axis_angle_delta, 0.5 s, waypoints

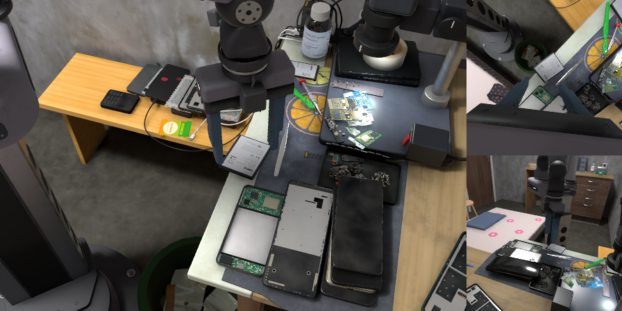R 221 445 67, 1 2 -100, 17 99 2, 81. Camera 651 209 656, -56 28 -78, 45 89 0

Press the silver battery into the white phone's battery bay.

position: -2.8 1.3 -2.7; rotation: 0.02 -0.05 1.00 33.8; gripper: 9.7
